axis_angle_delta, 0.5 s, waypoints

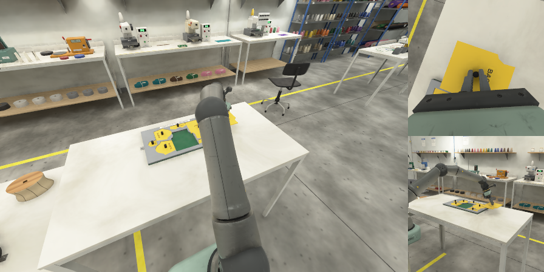R 696 -334 82, 19 -40 -90, -91 -41 -1, 13. Base. Camera 9 115 631, 68 -31 -66, -41 -91 0

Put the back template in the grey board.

position: -0.7 5.2 0.0; rotation: 0.00 0.01 1.00 33.6; gripper: 0.0
